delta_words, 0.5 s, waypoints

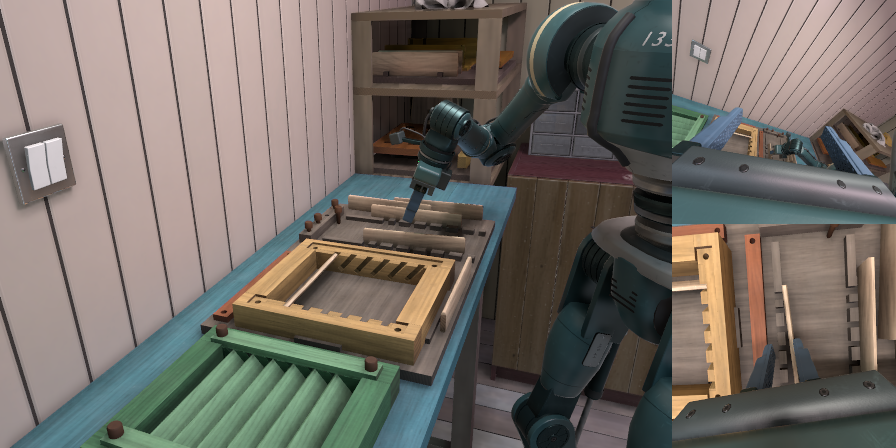R 138 420 1069, -33 93 13, 25 -4 97, 27. L 280 -46 700, -75 18 63, 55 -35 76, 110. Base. Camera 529, -1 38 92, 100 4 0

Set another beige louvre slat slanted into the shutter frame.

R right 12 down 19 away 14 tipnear 3 cw 5 tipright 1 L right 0 B500500500
